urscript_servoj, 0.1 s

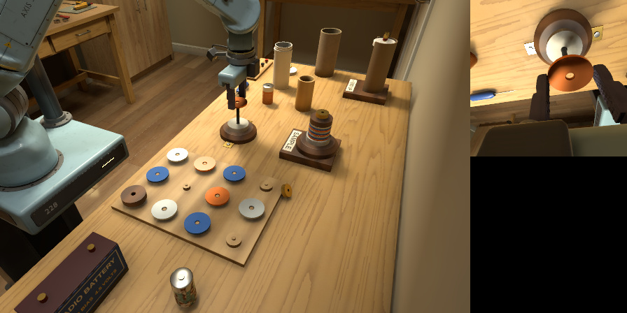R joints -38 36 2 91 -18 61 25, 484 354 105, 0 1 -100, -1 -100 -1, 49. Torso joints 495. Camera 785 -280 473, -35 69 -63, 90 44 -2
servoj([-0.6672, 0.6275, 0.0409, 1.5907, -0.3109, 1.0722, 0.4372])
rq_move(82)
set_torso([0.495])

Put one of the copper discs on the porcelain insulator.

servoj([-0.6687, 0.6457, 0.0403, 1.6038, -0.3007, 1.0340, 0.4510])
rq_move(116)
